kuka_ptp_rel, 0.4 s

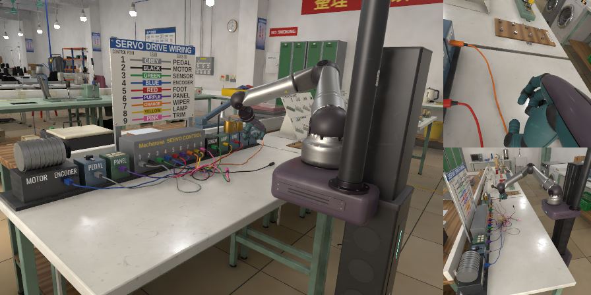R joints 62 66 68 91 81 -90 -30, 533 -304 83, 26 -13 -96, -47 -88 -1, 15, tips 17 26 106, 18 68 108, 6 43 74, -10 40 66, -21 39 60. Torso joints 640. Base. Camera -268 855 403, 63 -74 -25, -75 -66 4

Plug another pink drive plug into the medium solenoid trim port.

PTP_REL {A1 -2.07, A2 -4.01, A3 -4.74, A4 0.34, A5 19.25, A6 -6.28, A7 20.20}
GRIP(14.6)
